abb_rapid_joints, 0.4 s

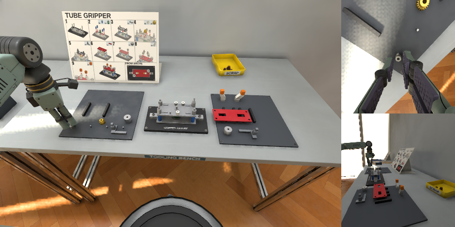R joints -94 100 80 96 78 99 51, 591 362 898, 0 0 -100, -82 -57 0, 17. Torso joints 591. Base. Camera 235 1 1320, 68 1 -73, 1 -100 0
MoveAbsJ [-94.0,100.5,79.7,96.4,78.3,99.2,51.3], vmax, fine, tool0;
g_MoveTo 17.5;
Set_torso [590.6];
Set_base [0.0,0.0,0.0];

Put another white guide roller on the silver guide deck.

MoveAbsJ [-94.2,99.1,81.1,97.5,79.6,97.8,50.9], vmax, fine, tool0;
